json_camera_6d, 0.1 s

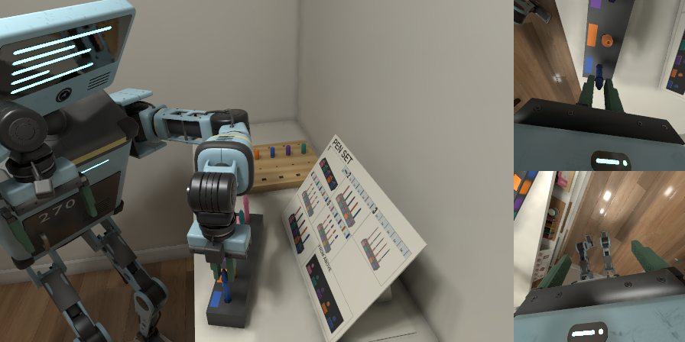R -369 105 648, 4 84 54, -62 45 -65, 110. L -67 211 705, 4 84 54, 98 8 -18, 19. Base. Camera 1489, -4 -84 -54
{"right": {"position": [-0.369, 0.105, 0.648], "rotation": [0.785, 0.309, -0.537, -0.618, 0.447, -0.647], "gripper": 0.110}, "left": {"position": [-0.067, 0.211, 0.705], "rotation": [0.195, -0.540, 0.819, 0.980, 0.077, -0.183], "gripper": 0.019}, "base": [0.000, 0.000, 0.000]}

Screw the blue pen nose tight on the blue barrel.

{"right": {"position": [-0.369, 0.105, 0.648], "rotation": [0.785, 0.309, -0.537, -0.618, 0.447, -0.647], "gripper": 0.110}, "left": {"position": [-0.067, 0.210, 0.705], "rotation": [-0.271, -0.514, 0.814, 0.962, -0.176, 0.209], "gripper": 0.019}, "base": [0.000, 0.000, 0.000]}
